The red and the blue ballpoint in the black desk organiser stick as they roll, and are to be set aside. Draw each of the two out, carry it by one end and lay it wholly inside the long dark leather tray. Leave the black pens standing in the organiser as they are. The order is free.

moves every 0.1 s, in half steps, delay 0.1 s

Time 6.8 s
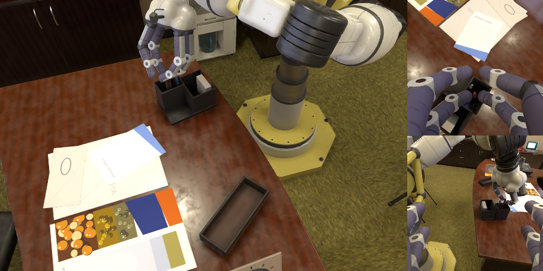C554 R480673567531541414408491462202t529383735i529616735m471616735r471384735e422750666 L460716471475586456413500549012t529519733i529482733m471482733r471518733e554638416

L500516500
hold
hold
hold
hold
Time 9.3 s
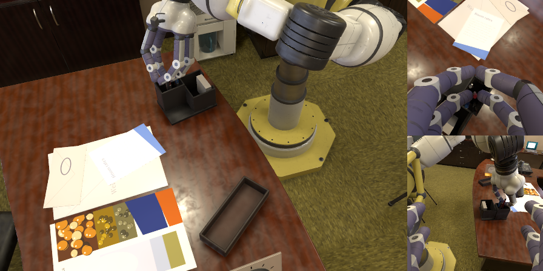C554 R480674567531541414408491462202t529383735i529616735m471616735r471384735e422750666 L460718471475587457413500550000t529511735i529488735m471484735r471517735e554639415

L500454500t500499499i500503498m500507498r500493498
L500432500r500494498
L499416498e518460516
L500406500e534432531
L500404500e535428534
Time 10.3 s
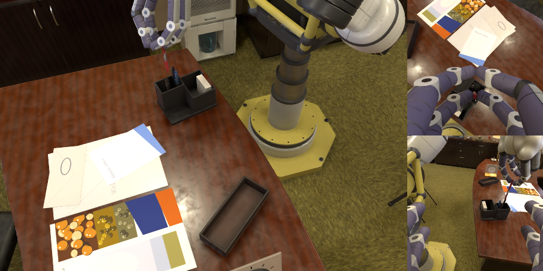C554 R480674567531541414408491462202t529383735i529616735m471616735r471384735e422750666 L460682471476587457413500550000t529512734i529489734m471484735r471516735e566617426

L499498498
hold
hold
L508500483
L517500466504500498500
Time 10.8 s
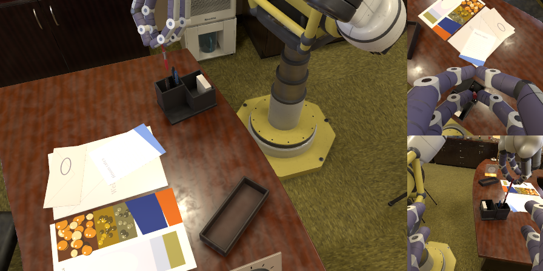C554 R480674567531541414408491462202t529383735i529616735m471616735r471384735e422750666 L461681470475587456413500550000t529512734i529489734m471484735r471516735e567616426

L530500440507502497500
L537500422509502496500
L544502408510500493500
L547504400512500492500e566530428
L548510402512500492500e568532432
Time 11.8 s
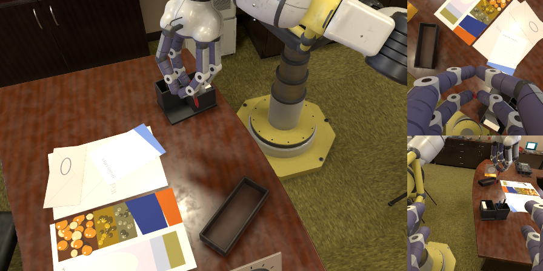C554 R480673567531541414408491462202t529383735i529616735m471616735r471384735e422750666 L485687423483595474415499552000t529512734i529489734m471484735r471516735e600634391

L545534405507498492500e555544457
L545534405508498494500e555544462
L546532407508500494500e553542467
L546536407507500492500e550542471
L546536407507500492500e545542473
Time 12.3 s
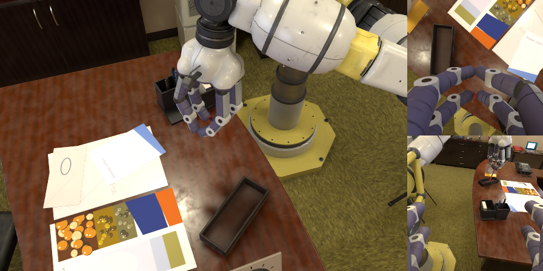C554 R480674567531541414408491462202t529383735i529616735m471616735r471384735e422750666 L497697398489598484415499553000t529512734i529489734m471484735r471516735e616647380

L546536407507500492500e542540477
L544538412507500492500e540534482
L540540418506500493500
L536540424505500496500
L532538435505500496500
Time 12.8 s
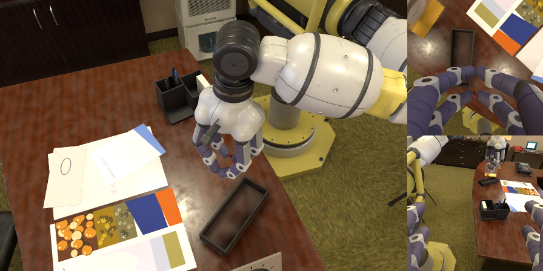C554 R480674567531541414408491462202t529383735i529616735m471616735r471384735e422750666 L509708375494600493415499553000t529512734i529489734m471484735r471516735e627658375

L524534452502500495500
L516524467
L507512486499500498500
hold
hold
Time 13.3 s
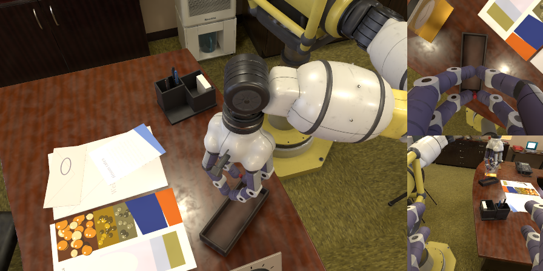C554 R480674567531541414408491462202t529383735i529616735m471616735r471384735e422750666 L513713368496600495416499554000t529512734i529489734m471484735r471516735e630662373

hold
hold
L500500500
L500508500
L500522500
L499540498e507508497
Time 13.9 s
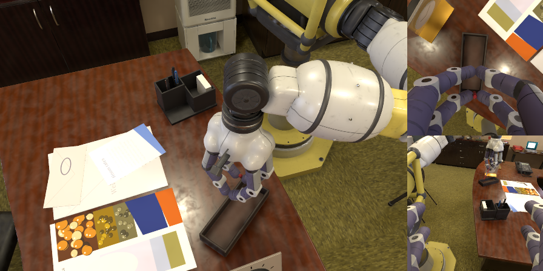C554 R480674567531541414408491462202t529383735i529616735m471616735r471384735e422750666 L513714368496600494415500553000t529512734i529489734m471484735r471516735e630663373

L498550496
L492544488498500501500
L485534476
L476524467498502505500
L472518462495504509500
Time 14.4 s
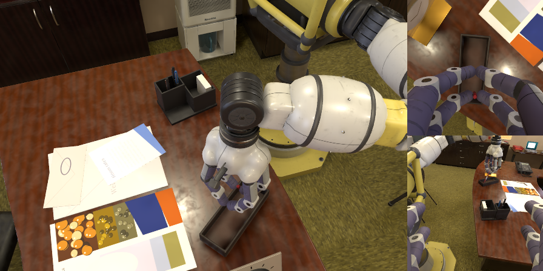C554 R480674567531541414408491462202t529383735i529616735m471616735r471384735e422750666 L510725364496600494416500554000t529512734i529489734m471484735r471516735e629666372

L472522458492506512500
L474526457491506515500
L477532460490504518500
L479538463492502521500
L483542468495502522500e548528494
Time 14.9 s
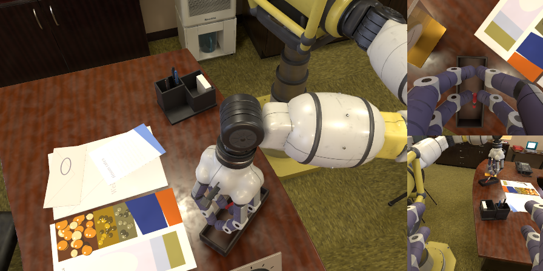C554 R480674567531541414408491462202t529383735i529616735m471616735r471384735e422750666 L503732353485598488418494557000t529512734i529489734m471484735r471516735e632672370

L490542474495500522500
L494540481494498520500
L497532488497498517500
L499520494499498512500t500499499
hold
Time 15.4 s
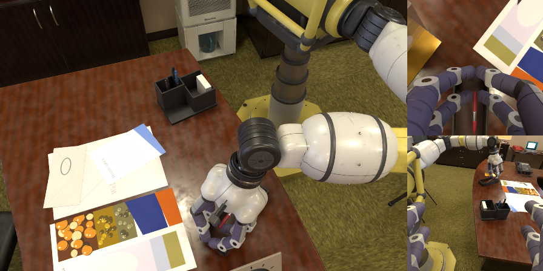C554 R480674567531541414408491462202t529383735i529616735m471616735r471384735e422750666 L500742347470594485419484557000t529512734i529489734m471484735r471515735e642678369

hold
hold
hold
Lt500499500i500501499m500505498r500495498
Lt500503500i500498499m500502498r500499498
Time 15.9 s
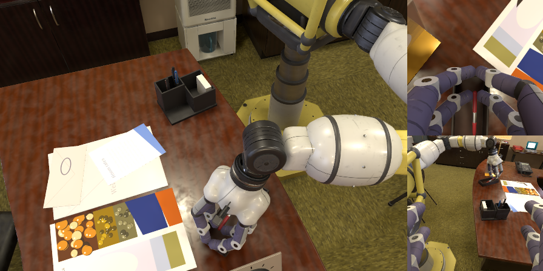C554 R480674567531541414408491462202t529383735i529616735m471616735r471384735e422750666 L500743347469594484420483557000t529512734i529489734m471484735r471515735e643678369

Lt500506500i500493500m500498499r500502499
Lt500507501i500493501m500497500r500504500
Li500494501m500497500
hold
L498492501r500501500
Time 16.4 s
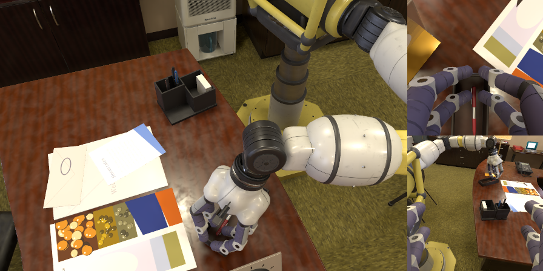C554 R480674567531541414408491462202t529383735i529616735m471616735r471384735e422750666 L500743347469594484420483557012t529519735i529481734m471481735r471519735e643678369

L498478505497498499500
L497454512497498497500
L495432518496498495500
L491418528495496494500e467454509
L487414543494494492500e455444512
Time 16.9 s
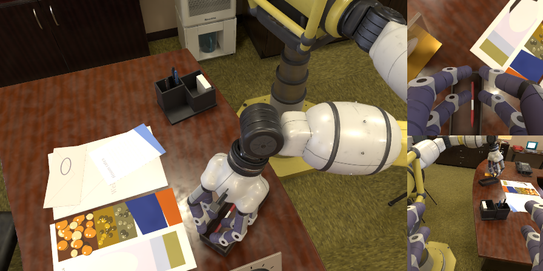C554 R480674567531541414408491462202t529383735i529616735m471616735r471384735e422750666 L499730351471594481418486556013t529519735i529481734m471481735r471519735e639673370

L482418563492490493500
L479434580493488494500
L476456592494486496500
L476472601494484496500e446456516
L476482603495484498500e443454519
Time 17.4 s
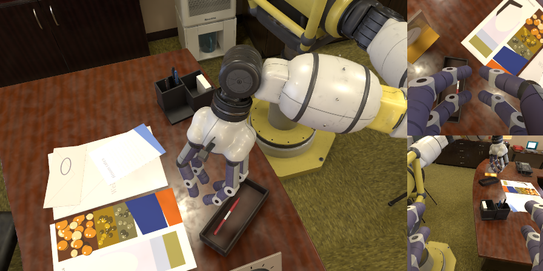C554 R480674567531541414408491462202t529383735i529616735m471616735r471384735e422749666 L494714372477593472412492546013t529519735i529481734m471481735r471519735e626660374

L476486601495486498500e441458520
L475488604497486499500e434460523
L474486602497486499500e431458527
L475486604497484499500e425454534
L475486604497484499500e422456537
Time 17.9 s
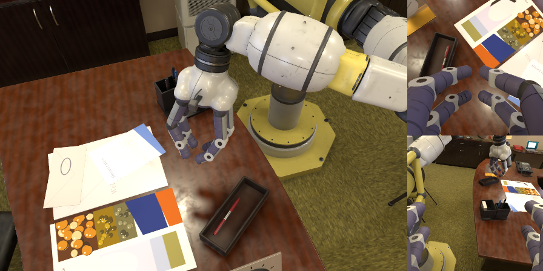C554 R480674567531541414408491462202t529383735i529616735m471616735r471384735e422749666 L487710399482591464406494532013t529519735i529481734m471481735r471519735e609648381

L476488601497486497500e422458542
L473486600497486497500e418456548
L474488602497486497500e418458552
L475488604497486499500e417460559
L476488603497486499500e422458566
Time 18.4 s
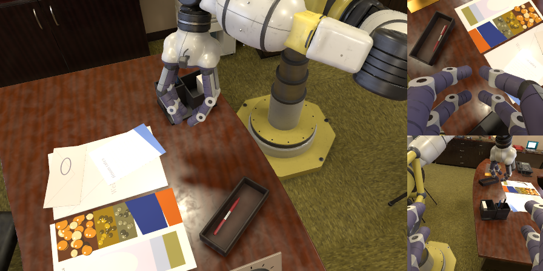C554 R480674567531541414408491462202t529383735i529616735m471616735r471384735e422749666 L481707426489590457402496519013t529519735i529481734m471481735r471519735e587636395

L474486602497486497500e431436584
L473486600497486497500e434434591
L475488599497486499500e440438595
L476496597497486499500e446442599
L476500592497488499500e446460590
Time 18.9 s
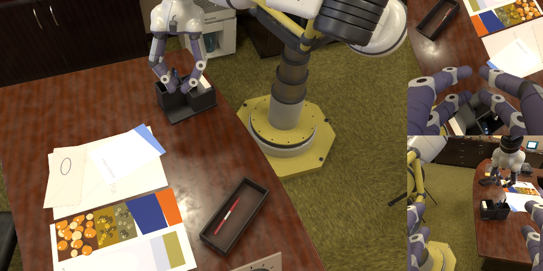C554 R480674567531541415408491462202t529383735i529616735m471616735r471384735e422749666 L474704453497588452400499504013t529519735i529481734m471481735r471519735e568620420

L479508584498490501500
L481520574498492501500
L485524559500494500500
L489522543500496500500
L495514522
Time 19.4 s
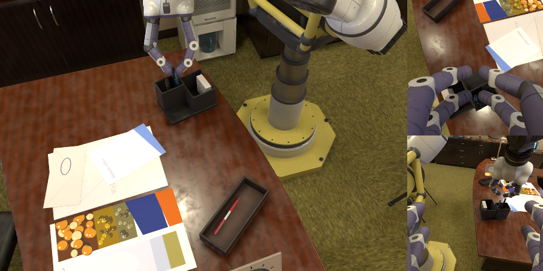C554 R480674567531541414408491462202t529383735i529616735m471616735r471384735e422749666 L470708472502586449400500496013t529519735i529481734m471481735r471519735e555618436

hold
L498502501
hold
hold
hold
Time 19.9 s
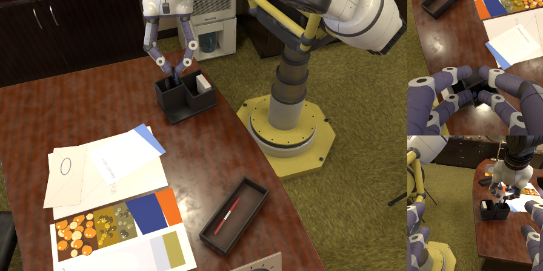C554 R480674567531541414408491462202t529383735i529616735m471616735r471384735e422750666 L469709473502587450400500496013t529519735i529481734m471481735r471519735e554619437

L502510499t500504500i500496500m500497500r500503500
L502524499
L500532500i500497500m500497500r500503500
L500532500
L501528502
L500524500
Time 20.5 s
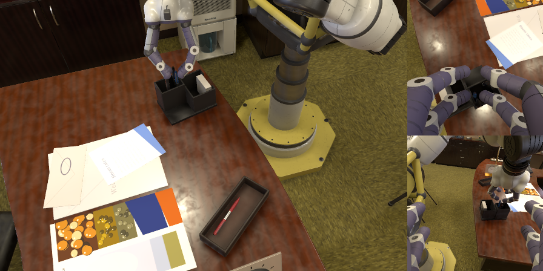C554 R480674567531541414408491462202t529383735i529616735m471616735r471384735e422750666 L470716473502586450400500496020t529523735i529477734m471478735r471523735e552622435

L500514500
hold
hold
hold
Lt500494500i500505500m500505500r500495500
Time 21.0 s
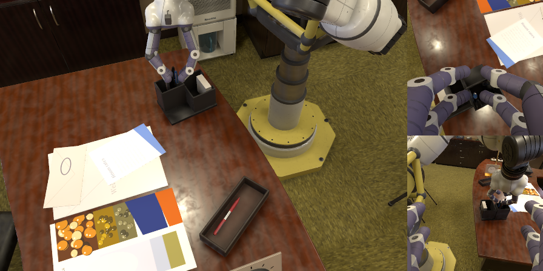C554 R480674567531541414408491462202t529383735i529616735m471616735r471384735e422750666 L470718473502587450400500496020t529523735i529477734m471477735r471523735e552622435

hold
Lt500494500i500505500m500505500r500495500
Lt500494500i500505500m500505500r500494500
Lt500494500i500505500m500505500r500494500
Lt500494500i500505500m500501500r500499500
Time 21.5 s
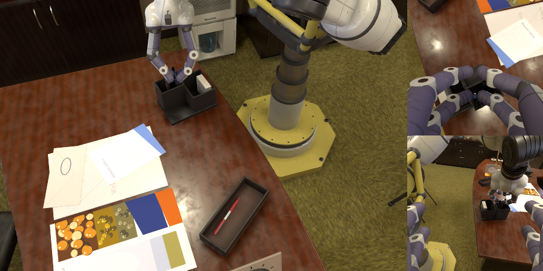C554 R480674567531541414408491462202t529383735i529616735m471616735r471384735e422750666 L470718473502587450400500496003t529513735i529485735m471483735r471516735e552622435

L500498500t500496499i500505500r500500499
L500484500t500497500i500505500
L500466500t500497499i500504499m500507498r500493498e510482508
L500440500t500497498i500503498r500492498e517474512
L500422500t500497498e530454528
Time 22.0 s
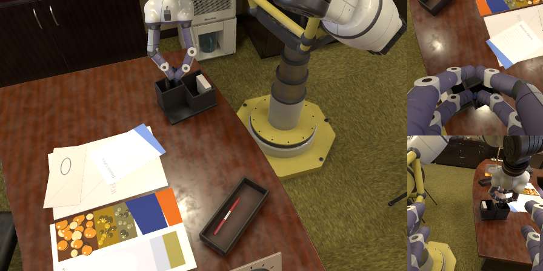C554 R480674567531541414408491462202t529383735i529616735m471616735r471384735e422750666 L470711473502587450400500496000t529510735i529488735m471484735r471516735e554619436

L500410500e538440540
L501406502r500494498e534448537
L500406500e538444544
L500420500e532454542
L498434501e522470529
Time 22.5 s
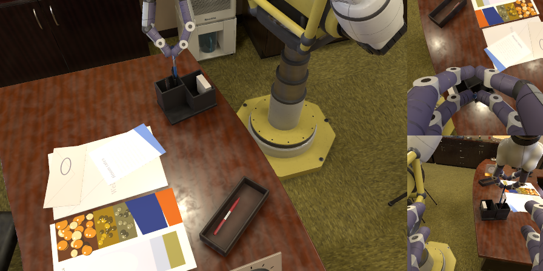C554 R480674567531541414408491462202t529383735i529616735m471616735r471384735e422750666 L470687473502587451400500496000t529510734i529488734m471484735r471515735e564605447

L500460500e508486514
L499482498
hold
hold
Lt500498499
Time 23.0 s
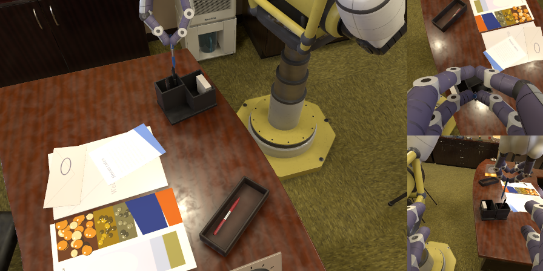C554 R480674567531541414408491462202t529383735i529616735m471616735r471384735e422750666 L470681473502587450400500496000t529510734i529488734m471484735r471515735e565603448

Li500502499
hold
hold
L506500484502502499500
L514500467504506500500
L525500443507510501500
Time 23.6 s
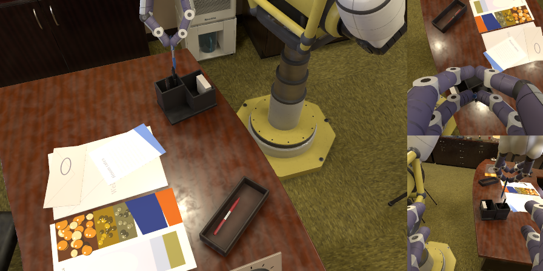C554 R480674567531541414408491462202t529383735i529616735m471616735r471384735e422750666 L471681470501587451400500498000t529510734i529487734m471484735r471515735e568603445

L532500426509512500500
L537500413511514500500e569516410
L540504405513516499500e576522406
L542506404512516497500e576530406
L542510404512514497500e572536408
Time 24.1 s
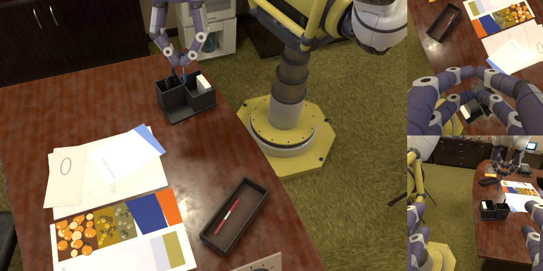C554 R480673567531540414408491462202t529383735i529616735m471616735r471384735e422750666 L481682447494591460401499513000t529510734i529487734m471484735r471515735e586608420

L541516407512514497500e569540416
L540518405510516498500e570544422
L540524405509514496500e566550428
L539526408509514496500e562550434
L539528408509514496500e562552439
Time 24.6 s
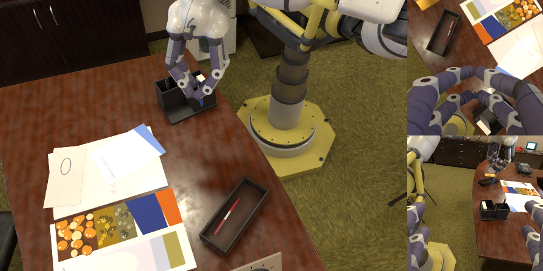C554 R480674567531541414408491462202t529383735i529616735m471616735r471384735e422750666 L491688422491595471404499527000t529510734i529487734m471484735r471515735e606621399

L541530407509514496500e560552444
L538534408510514493500e555554451
L536532409508516494500e551552457
L538530410508516494500e551550462
L538530410507514497500e549548467
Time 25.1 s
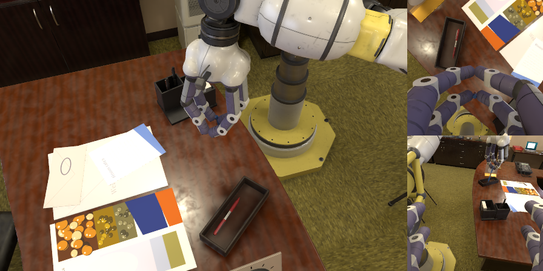C554 R480673567531541414408491462202t529383735i529616735m471616735r471384735e422750666 L502697398491598482409500542000t529510734i529487734m471484735r471515735e622636385

L537532411506514495500i500503499e542546472
L536534414506514495500e537544475
L534536419506512495500e532540479
L533536423506512495500e527536483
L530538430504512494500
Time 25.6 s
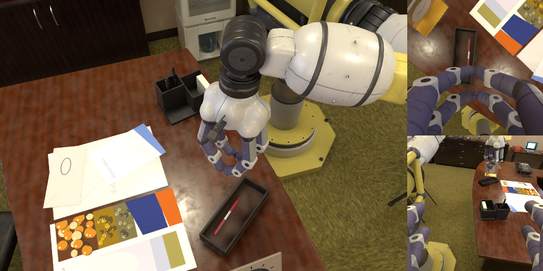C554 R480674567531541414408491462202t529383735i529616735m471616735r471384735e422750666 L512706376493599492416499554000t529510734i529487734m471484735r471515735e632648378

L527538437502510495500
L520530456501506497500
L512520473501504497500
L503510488
hold
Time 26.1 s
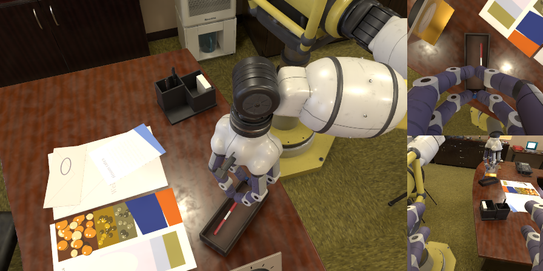C554 R480674567531541414408491462202t529383735i529616735m471616735r471384735e422750666 L516713365496600496419499559000t529510734i529487734m471484735r471515735e635654376

hold
L500498500
hold
L498506501
L497520503
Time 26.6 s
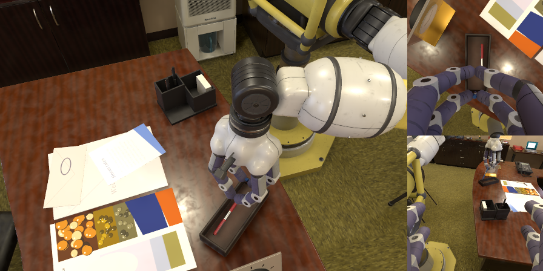C554 R480674567531541414408491462202t529383735i529616735m471616735r471384735e422750666 L516713365496600495419500559000t529510734i529487734m471484735r471515735e635654376

L495536502
L492550501500502500500e500512496
L489548494e498510496
L481536482499502503500
L475522470495500504500
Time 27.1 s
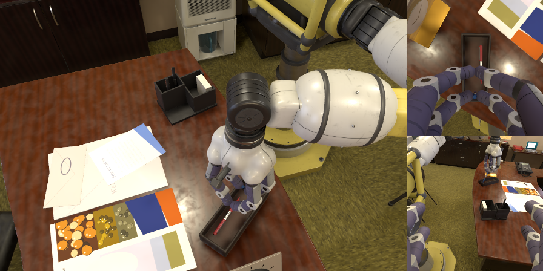C554 R480674567531541414408491462202t529383735i529616735m471616735r471384735e422749666 L513724364496600494420500560000t529510734i529487734m471484735r471515735e633657375

L471518460494500505500
L470520459490500507500
L468526459489500509500
L470532463487500510500
L474538466485500511500e509510496
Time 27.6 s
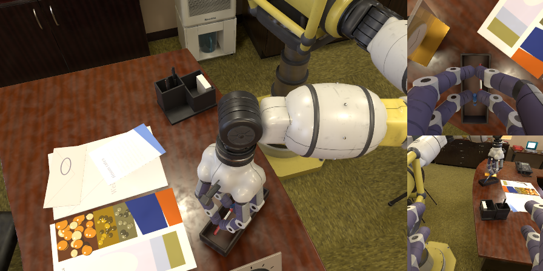C554 R480674567531541414408491462202t529383735i529616735m471616735r471384735e422749666 L505731353491599487420500560000t529510734i529487734m471484735r471515735e630660374

L479542472486500513500
L484542479488500512500
L488544483487500510500
L492536488489500509500
L496520495
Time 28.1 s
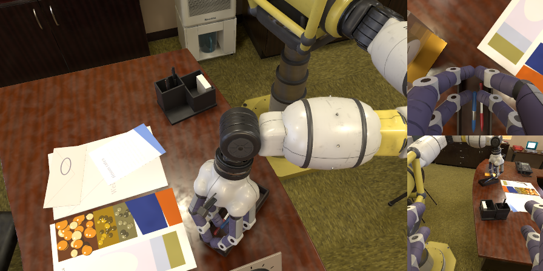C554 R480674567531541414408491462202t529383735i529616735m471616735r471384735e422750666 L500742347483596476420501559000t529510734i529487734m471484735r471515735e632664372

L499510498497502503500
hold
hold
hold
Lm500505498r500495498
Lt500502500i500499500m500502499r500499499
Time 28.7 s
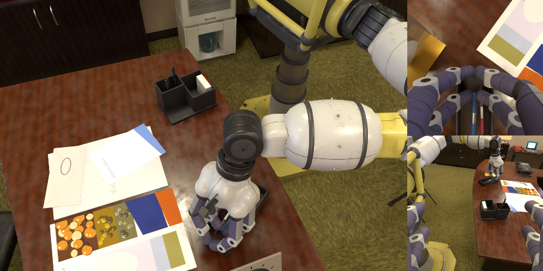C554 R480674567531541414408491462202t529383735i529616735m471616735r471384735e422750666 L500743347482595475420500560000t529510734i529487734m471484735r471515735e633665372

Lt500507500i500495500m500498499r500503499
Lt500509500i500494500m500497499r500505500
Lm500497499
Lm500498500
L500492500
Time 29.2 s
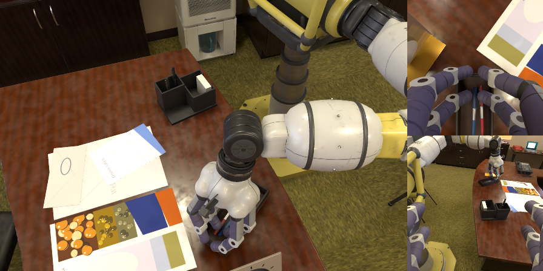C554 R480674567531541414408491462202t529383735i529616735m471616735r471384735e422750666 L500743347481595475420500560011t529519734i529482734m471481734r471519735e634665372

L502476499i500499500
L503454501498500501500
L505430506497500503500e510474508
L510414517495498504500e518466511
L520406530494498505500
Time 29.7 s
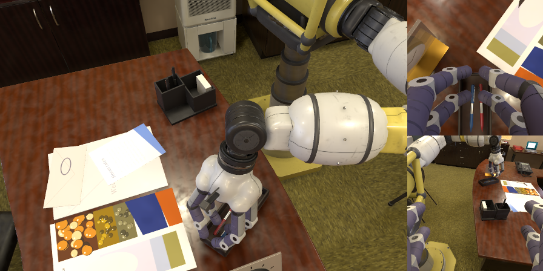C554 R480674567531541414408491462202t529383735i529616735m471616735r471384735e422750666 L501732347480594474420499560013t529519734i529481734m471481734r471519735e636660374

L528410538491500504500
L530420537491500504500
L525432535493500503500
L516450526496500502500e517482508
L510474513498500501500
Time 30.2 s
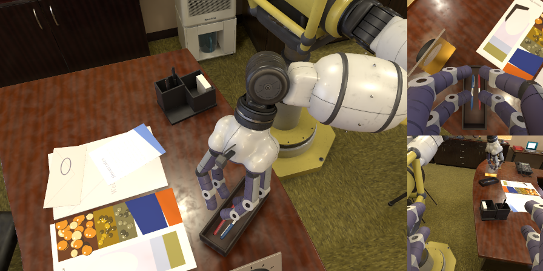C554 R480674567531541414408491462202t529383735i529616735m471616735r471384735e422750666 L507710356475591466420500560013t529519734i529481734m471481734r471519735e645656376

L504490505
hold
hold
hold
Lt500511500i500489500m500489500r500511500
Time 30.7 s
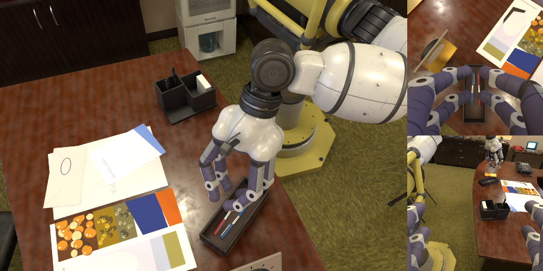C554 R480674567531541414408491462202t529383735i529616735m471616735r471384735e422750666 L508707357474590466420500560013t529519734i529481734m471481734r471519735e645655376

Lt500523500i500477500m500477500r500523500
Lt500530500i500467500m500467500r500533500
Lt500528500i500471500m500471500r500529500
Lt500517500
hold
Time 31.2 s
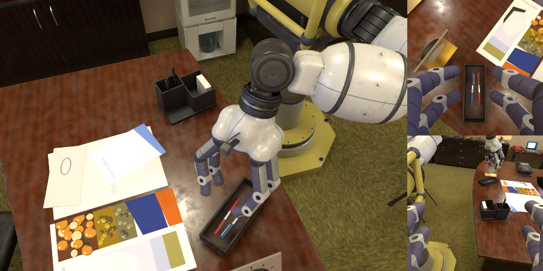C554 R480674567531541414408491462202t529383735i529616735m471616735r471384735e422750666 L508707357474590466420500560081t529554735i529447735m471447735r471553735e645655376

hold
hold
hold
hold
hold
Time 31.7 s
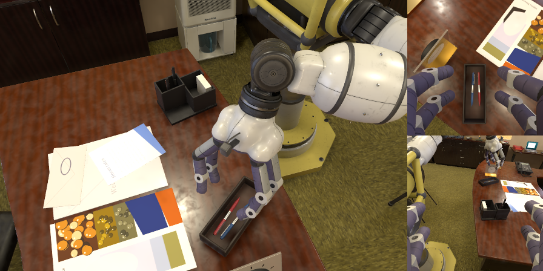C554 R480674567531541414408491462202t529383735i529616735m471616735r471384735e422750666 L508707357474590466420500560089t529558734i529443734m471443734r471557735e645655376

hold
hold
hold
hold
hold
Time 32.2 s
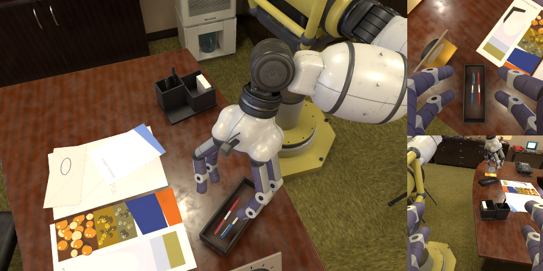C554 R480674567531541414408491462202t529383735i529616735m471616735r471384735e422750666 L508707357474590466420500560089t529558734i529443734m471443734r471557735e645655376

done
